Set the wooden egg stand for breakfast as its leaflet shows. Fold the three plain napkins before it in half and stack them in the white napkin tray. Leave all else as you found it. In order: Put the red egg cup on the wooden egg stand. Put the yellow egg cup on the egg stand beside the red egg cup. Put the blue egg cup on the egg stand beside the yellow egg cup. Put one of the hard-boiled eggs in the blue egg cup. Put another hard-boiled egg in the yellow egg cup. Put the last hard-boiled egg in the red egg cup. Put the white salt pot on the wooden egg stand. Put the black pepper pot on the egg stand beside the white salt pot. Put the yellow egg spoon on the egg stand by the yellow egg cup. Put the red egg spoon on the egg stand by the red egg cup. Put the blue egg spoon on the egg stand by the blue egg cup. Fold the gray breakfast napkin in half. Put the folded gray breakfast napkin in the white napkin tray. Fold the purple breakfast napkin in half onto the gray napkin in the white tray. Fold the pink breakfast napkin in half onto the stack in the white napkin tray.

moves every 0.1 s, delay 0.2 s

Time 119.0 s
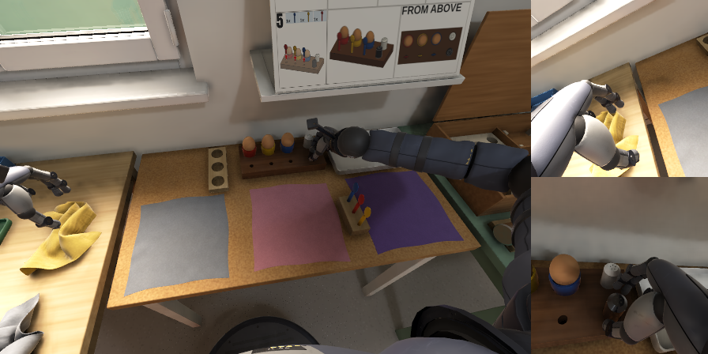C552 R541639387466593517531493595046t515516624i524578626m507577625r490541566l478539559e611574307 L399601313516598506534500406065t515493624i524413625m506413625r490460566l479461559e364552214 E490552

Rl501500501
R500499500
R501496500
R501493500
R501491499
R502489497
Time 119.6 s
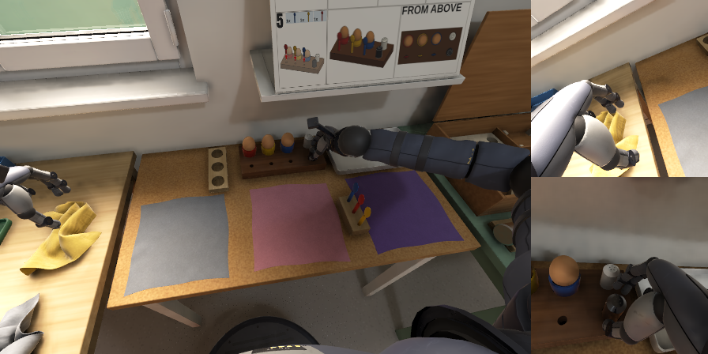C552 R541637387467593517531493595046t515516624i524578626m507577625r490540566l479539559e612573307 L399601313516598506534500406065t515493624i524413625m506413625r490460566l479461559e364552214 E490552

R504486494500501500500
R505485491500502499500
R507486486500504499500
R509488482499505499500e510490492
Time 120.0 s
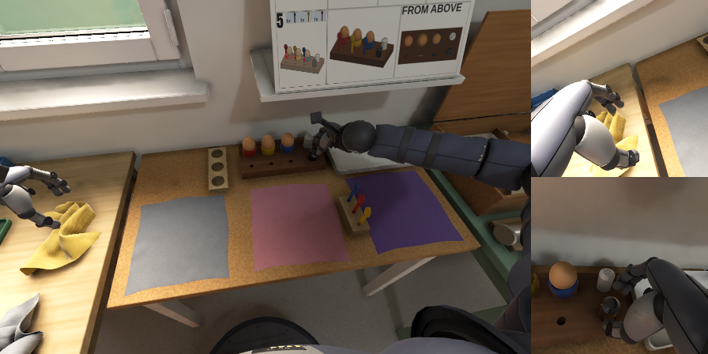C552 R543632384467593518533493594046t515517624i524578626m507577625r490540566l479539559e614571305 L399601313516598506534500406065t515493624i524413625m506413625r490460566l479461559e364552214 E490552

R511488478499507498500
R511488474499509498500
R510489473499510498500
R511489473499511498500
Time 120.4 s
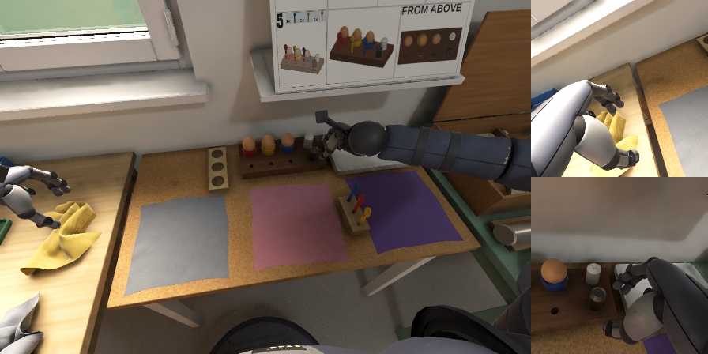C552 R548626375472594521542493590046t515517624i524578626m507577625r490540566l479539559e619567301 L399601313516598506534500406065t515493624i524413625m506413625r490460566l479461559e364552214 E490552

R511490473498513498500
R510491473498514498500
R510493473498514499500
R510494474498515499500
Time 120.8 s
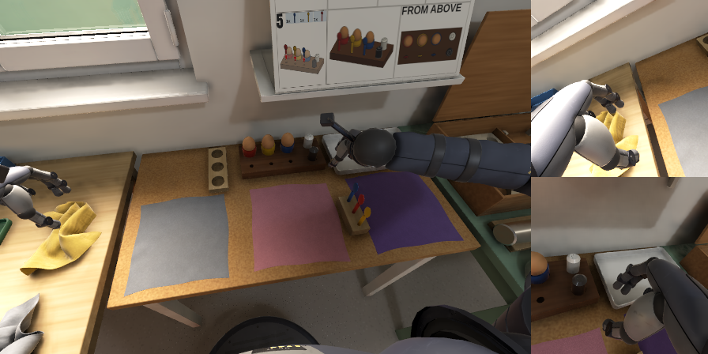C552 R553622363478595524559493581046t515517624i524578626m507577625r490540566l479539559e621566298 L399601313516598506534500406065t515493624i524413625m506413625r490460566l479461559e364552214 E490552

R510495475498516499500
R509496475498516499500
R509497476497515499500
R508497476497515499500
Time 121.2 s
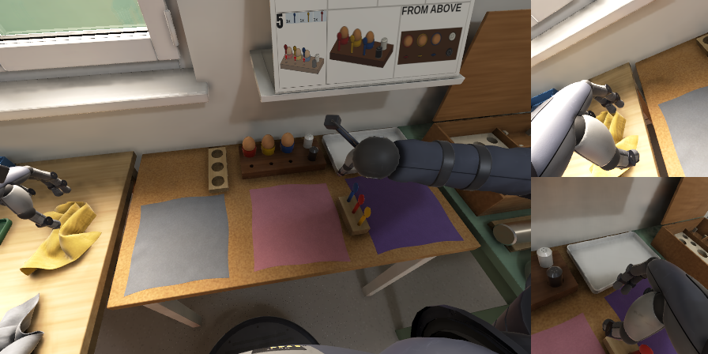C552 R557619352485595526576494565046t515517624i524578626m507577625r490540566l479539559e621567298 L399601313516598506534500406065t515493624i524413625m506413625r490460566l479461559e364552214 E490552

R508498476498515499500
R507499477499514499500
R506501478499513499500e495497507
R504502478499512500500e495486510
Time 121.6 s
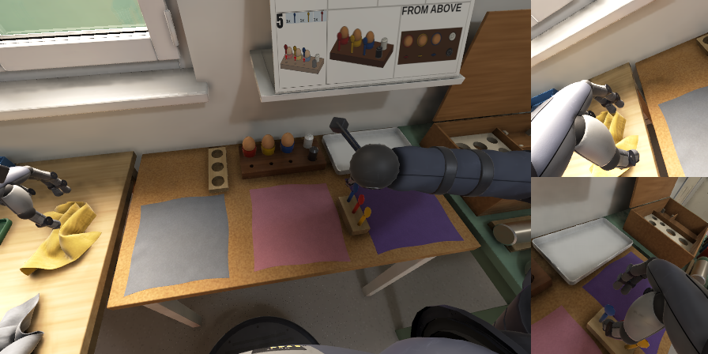C552 R561618341492596526588495547046t515517624i524578626m507577625r490540566l479539559e620568299 L399601313516598506534500406065t515493624i524413625m506413625r490460566l479461559e364552214 E490552

R504502479499512500500e495478512
R504502480499511500500e491476513
R504502482499510500500e492479511
R504502484499509500500e493487508
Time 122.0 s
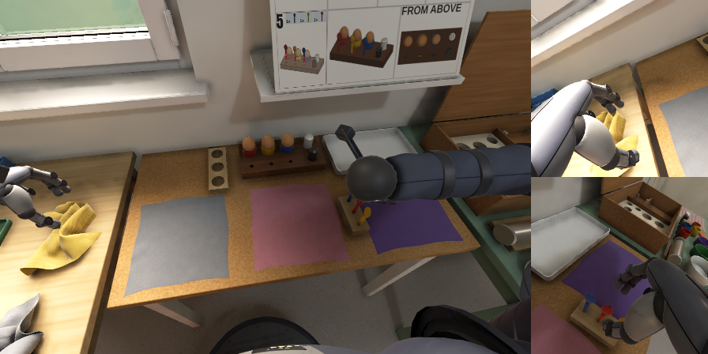C552 R563619332496596527595495530046t515516624i524578626m507577625r490540566l479539559e618560304 L399602313516598506534500406065t515493624i524413625m506413625r490460566l479461559e364552214 E490552

R503501488499507500500e494491506
R502501492499504499500e496494505
R501501495500502500500e498494503
R501501497500501500500e498495502
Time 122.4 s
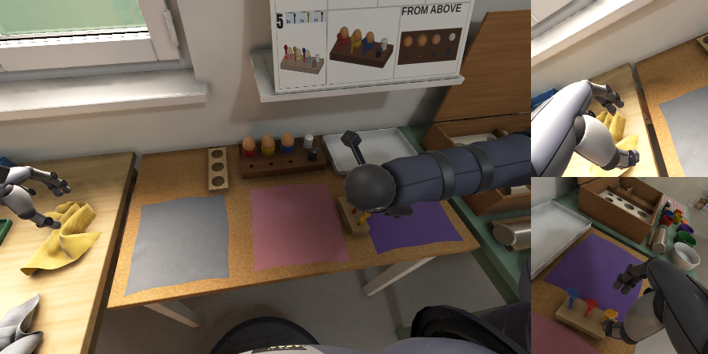C552 R565620326500596527598495520046t515516624i524578626m507577625r490540566l479539559e615556307 L399602313516598506534500406065t515493624i524413625m506413625r490460566l479461559e364552214 E490552

hold
hold
R500500500
hold
Rt500504500i500495499m500496500
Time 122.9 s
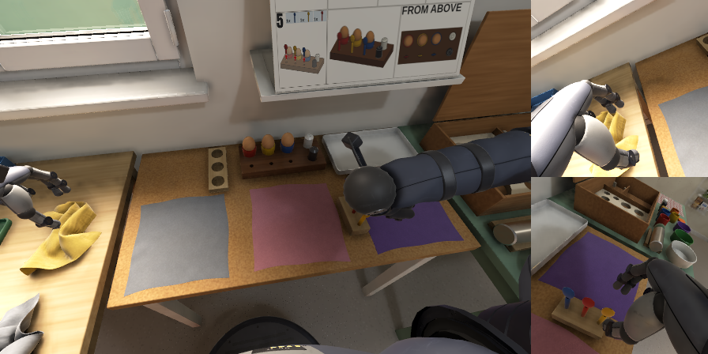C552 R565620325500596527598495519046t515516624i524578626m507577625r490540566l479539559e615554307 L399601313516598506534500406065t515493624i524413625m506413625r490460566l479461559e364552214 E490552

Rt500505500i500494499m500495500
R500501500t500505500i500494500m500495500e498496502
R500503500t500504500i500496500m500495500e496493503
R500505500t500504500i500496500m500496500e497495503
R500507500t499500500i500499500m500499500e499500502
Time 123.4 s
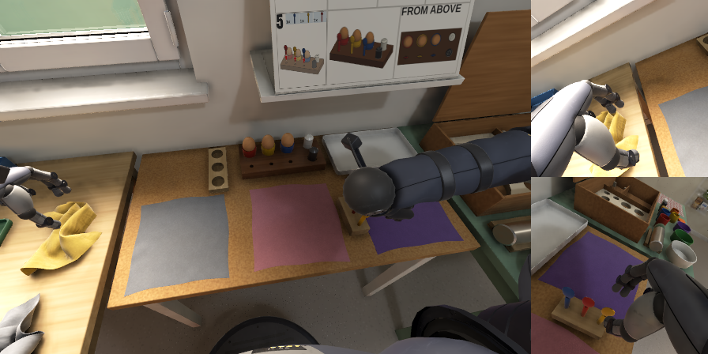C552 R565621325500596527598495519034t515522624i524571625m507571625r490540566l479539559e614553308 L399602313516598506534500406065t515493624i524413625m506413625r490460566l479461559e364552214 E490552

R500509500t500505499i500497499m500498499r500500499l500500499
R500511500t500502500i500499500m500499500r500500501l500499500
R501511500t500504500i500498500m500498500r500501500l500499500
R501511501t501508498i500496499m499496499r500501498l500500498
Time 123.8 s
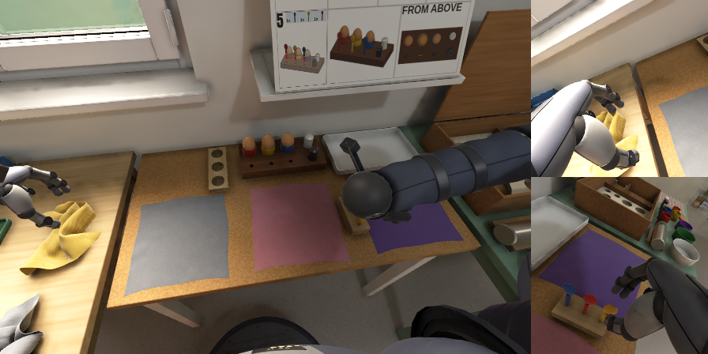C552 R565624325500596527598495519027t515526624i524568625m507569625r490540566l479539559e613553309 L399601313516598506534500406065t515493624i524413625m506413625r490460566l479461559e364552214 E490552

R500510500t500499500i500501500m499500500r500501500l500501500
R500508500m500501501r500500501
R500505500
R500503500
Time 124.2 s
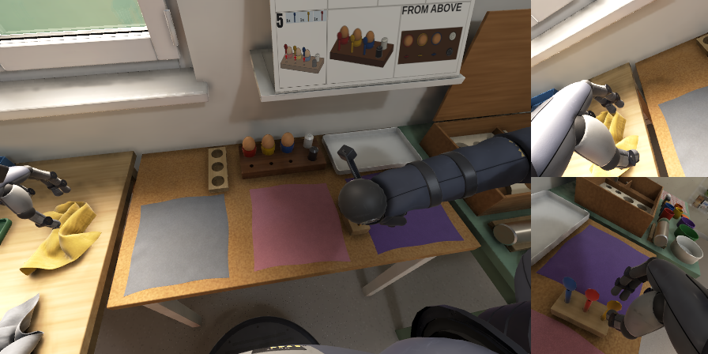C552 R565628325500596527598495519025t515527624i524568625m506567625r490541566l478539559e612556309 L399601313516598506534500406065t515493624i524413625m506413625r490460566l479461559e364552214 E490552

R500502500
hold
hold
hold
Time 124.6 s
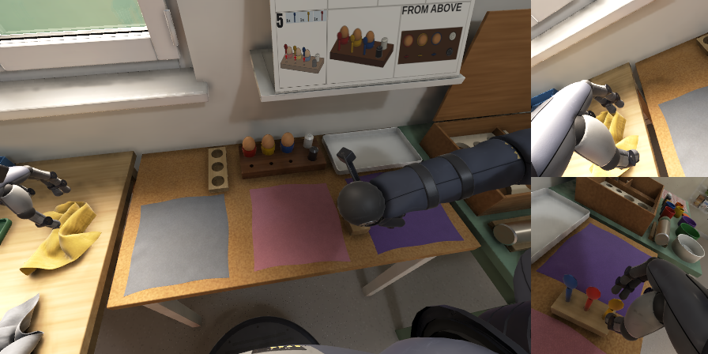C552 R565630325500596527598495519028t515525624i524568625m506568626r490541566l478540559e612556310 L399601313516598506534500406065t515493624i524413625m506413625r490460566l479461559e364552214 E490552

Rt500505500i500496500m500494499
hold
Ri500496500m500495500
Rt500504500i500496500m500496500
Ri500496500m500496500
Rt500503500i500496500m500495500
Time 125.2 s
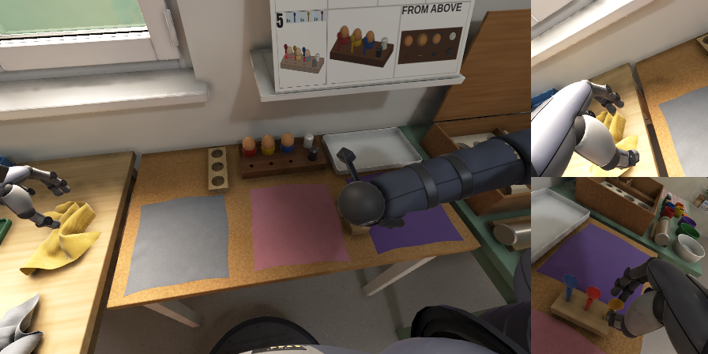C552 R565629325500596527598495519018t515530624i524564625m506562625r490541566l478540559e612556310 L399601313516598506534500406065t515493624i524413625m506413625r490460566l479461559e364552214 E490552

Rt500504500i500496500m500495500
Ri500496500m500495500
Rt500504500i500496500m500495500
Rt500504500i500496500m500495500
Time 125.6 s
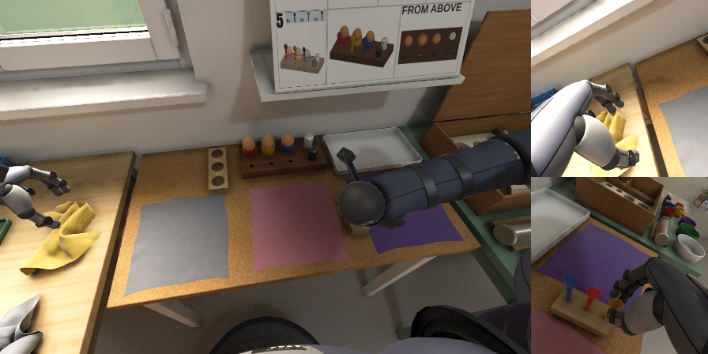C552 R565629326500596527598495519008t515534624i524559625m506556625r490541566l478540559e612556310 L399601313516598506534500406065t515493624i524413625m506413625r490460566l479461559e364552214 E490552

Rt499500500i500496500m500498500
Rt499501500i500498500
Rt500506498m500497498r500500499
Rt501511497i499498499m499495498r500500497l501500498
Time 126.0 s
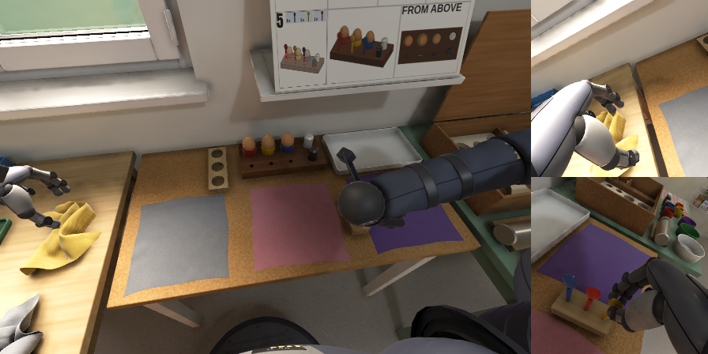C552 R565629326500596527598495519004t515535625i524555626m507553626r490541566l478540559e612556310 L399601313516598506534500406065t515493624i524413625m506413625r490460566l479461559e364552214 E490552

Rt501513496i499496498m499494497
Rr500500497l501500497
Rt501512496i499494498m500493497r500500497
Rr500500497l500500498
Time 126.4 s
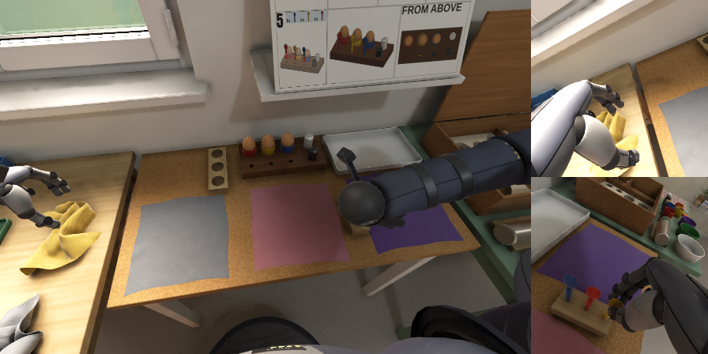C552 R565629325500596527598495519002t515537624i524555625m506553626r490541564l479540557e612556310 L399601313516598506534500406065t515493624i524413625m506413625r490460566l479461559e364552214 E490552

Ri499495498r500500497l500500498
hold
Rr500501497l500501498
hold
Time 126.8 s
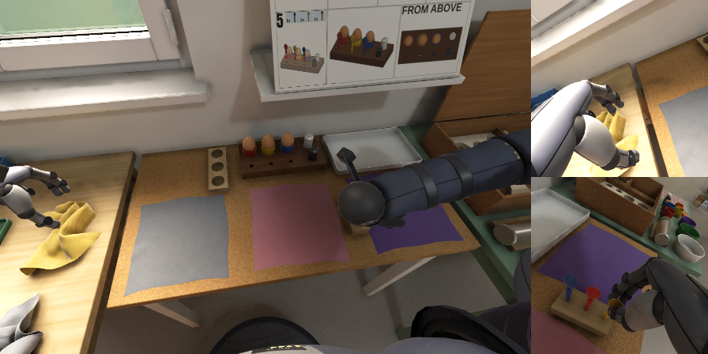C552 R565629325500596527598495519002t516537624i524555625m507552626r490540560l479540554e612556310 L399601313516598506534500406065t515493624i524413625m506413625r490460566l479461559e364552214 E490552

R500499500r500501497l500501498
R500498500
R500496500
R500494500r499501499l500501499
R500492500
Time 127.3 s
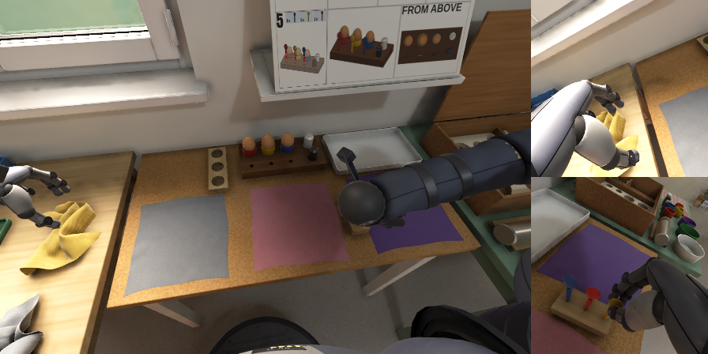C552 R565629325500596526598495519002t516537624i524555625m507552626r490542557l478541552e612556309 L399601313516598506534500406065t515493624i524413625m506413625r490460566l479461559e364552214 E490552

R500489500
R500488500
R499488500
R497489501500499500500
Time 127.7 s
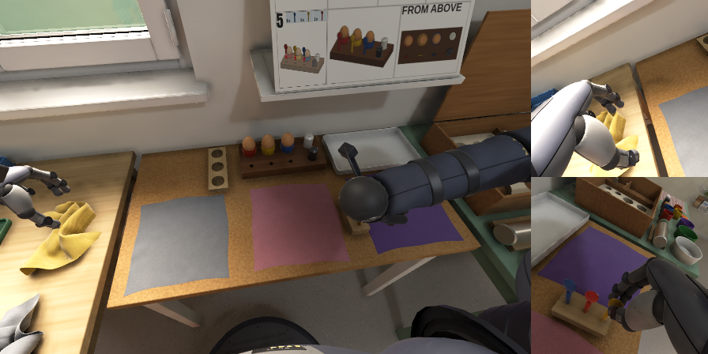C552 R565625326500596527598495519002t516537624i524555625m507552626r490542556l478542551e613554309 L399601313516598506534500406065t515493624i524413625m506413625r490460566l479461559e364552214 E490552

R494491502500497500500
R491493504500494500500
R487494506500492500500
R484496507500490500500
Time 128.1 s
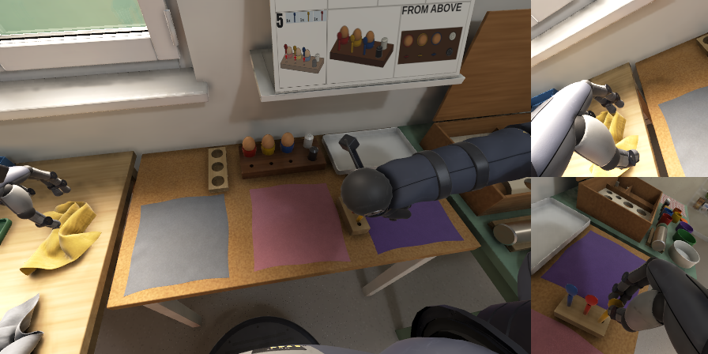C552 R563620326499596526597495522002t516537624i524555625m507552626r490542556l478542551e613552309 L399601313516598506534500406065t515493624i524413625m506413625r490460566l479461559e364552214 E490552

R482498509500488500500
R482499510501487499500
R481500512501486499500e490494509
R481501514501485499500e490492508
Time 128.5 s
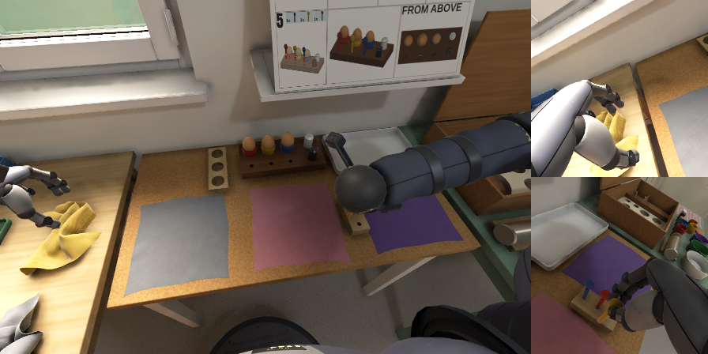C552 R556619330495596526592494538002t516537624i524555625m507552626r490542556l478542551e608550313 L399601313516598506534500406065t515493624i524413625m506413625r490460566l479461559e364552214 E490552

R481500515501484499500
R481500515501484499500
R481501516502484499500
R481501516502484499500
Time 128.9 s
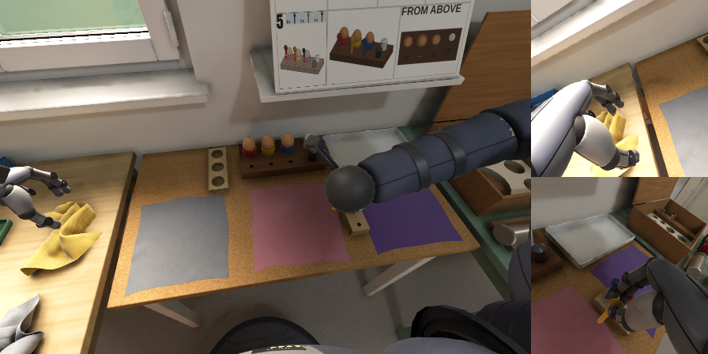C552 R547619336491596526581492558002t516537624i524555625m507552626r490542556l478542551e604548316 L399602313516598506534500406065t515493624i524413625m506413625r490460566l479461559e364552214 E490552

R481501516501484499500
R482500516501484500500
R482500515501484500500
R482501516502484499500
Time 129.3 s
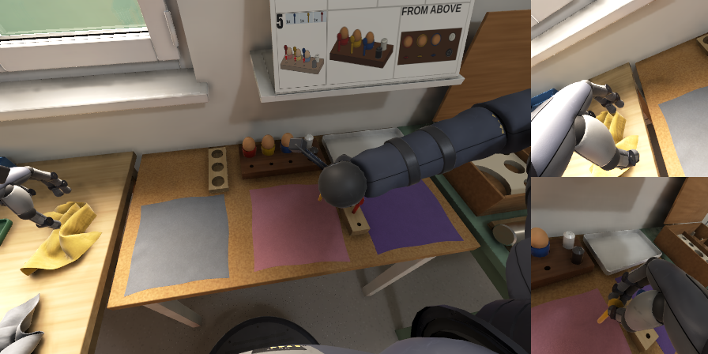C552 R538620343486596525564489576002t516537624i524555625m507552626r490542556l478542551e602546317 L399602313516598506534500406065t515493624i524413625m506413625r490460566l479461559e364552214 E490552

R481501517502484499500
R480500518501484499500
R480500518501484500500
R481500519501485500500
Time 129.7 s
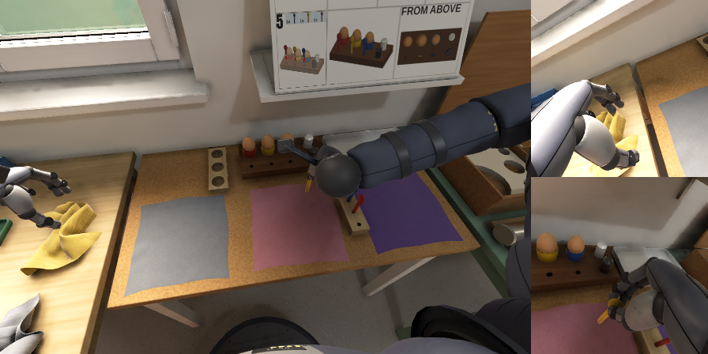C552 R530620351482596523543487589002t516537624i524555625m507552626r490542556l478542551e601545318 L399602313516598506534500406065t515493624i524413625m506413625r490460566l479461559e364552214 E490552

R482501520501485500500
R481501522501484500500e496496502
R480500523501484501500e493495503
R480500523501485501500
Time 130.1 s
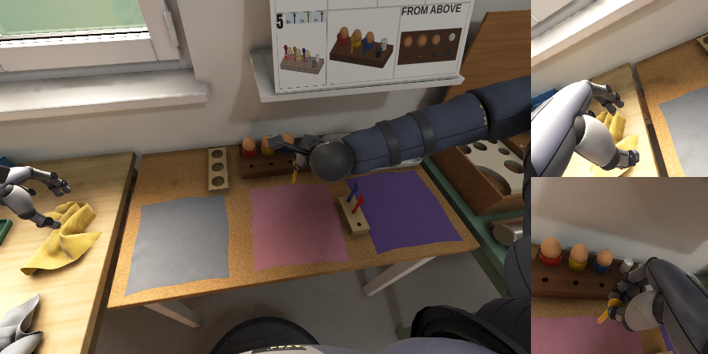C552 R521621359478596519521486597002t516537624i524555625m507552626r490542556l478542551e599544319 L399602313516598506534500406065t515493624i524413625m506413625r490460566l479461559e364552214 E490552

R482500522501486500500
R484500520500488500500e497507503
R486500518500491501500e497510503
R489501516501493501500
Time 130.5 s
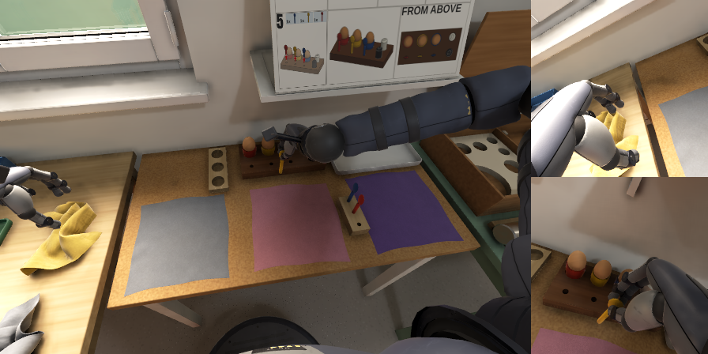C552 R512621369474596514498484599002t516537624i524555625m507552626r490542556l478542551e596544321 L399602313516598506534500406065t515493624i524413625m506413625r490460566l479461559e364552214 E490552

R492500513501495500500
R494500510500498500500m499492496r500501500
R496500507
R498500505
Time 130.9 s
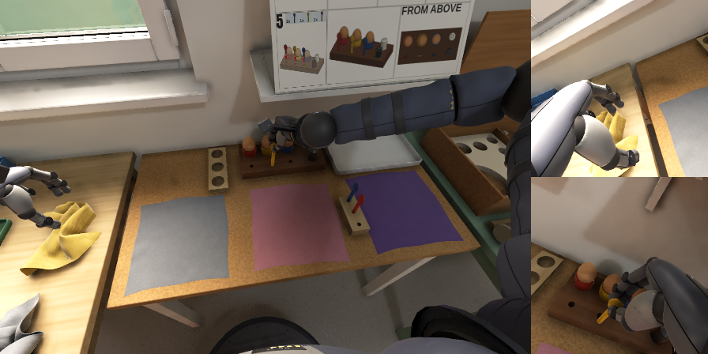C552 R508621376473595512489484598002t516537624i524555625m507552626r490542556l478542551e593544323 L399602313516598506534500406065t515493624i524413625m506413625r490460566l479461559e364552214 E490552

R499500503
R500500502
hold
R500500500
